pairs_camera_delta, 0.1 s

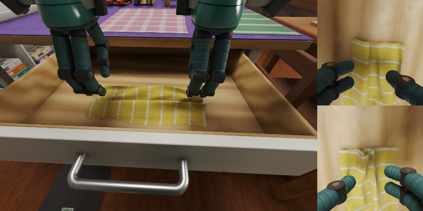R 68 -47 241, 0 70 72, -5 72 -70, 35, tips 0 -27 145, 12 26 147, -12 26 146. L -111 -51 245, -1 71 71, 4 -71 71, 39, tips 0 28 145, 12 -28 146, -12 -28 146. Base. Head 3 46. Camera 890, 0 -70 -72

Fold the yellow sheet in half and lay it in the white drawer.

R: position x=-4 y=+1 z=+0 grip=-4 thumb thumb_x=+0 thumb_y=+4 thumb_z=+0 index index_x=+0 index_y=-4 index_z=+0 middle middle_x=+0 middle_y=-4 middle_z=+0 | L: position x=+1 y=+1 z=+1 grip=-3 thumb thumb_x=+0 thumb_y=-3 thumb_z=+0 index index_x=+0 index_y=+3 index_z=+0 middle middle_x=+0 middle_y=+3 middle_z=+0 | base forward=+0 left=+0 turn_left=+0.0
